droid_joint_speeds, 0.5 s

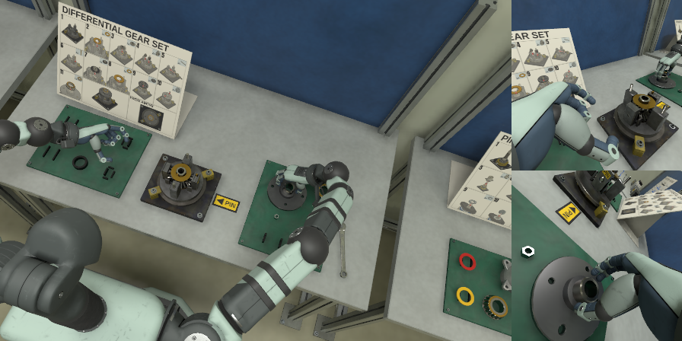R joints 107 32 12 49 -34 -63 -76, 588 -308 908, -1 0 -100, 17 98 0, 48, tips 13 9 104, 20 70 105, 5 70 105, -8 34 55. L joints 132 76 52 124 28 -13 -26, 455 165 1044, -13 -73 -67, -98 18 0, 39, tips 12 -4 97, 13 -75 98, 6 -36 62, -8 -34 55. Torso joints 715. Base. Camera 33 -221 2039, 45 2 -89, 31 -94 13

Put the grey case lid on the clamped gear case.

[-0.01, 0.00, 0.00, -0.01, 0.00, 0.01, -0.01, 0.54, 0.000, 0.012, 0.000, 0.000, -0.009, 0.000, 0.000, -0.010, 0.000, 0.000, 0.000, 0.000, 0.00, 0.00, 0.00, 0.00, 0.00, 0.00, 0.00, 0.51, 0.000, 0.000, 0.000, 0.000, 0.000, 0.000, 0.000, 0.000, 0.000, 0.000, 0.000, 0.000, 0.000, 0.000, 0.000, 0.000]
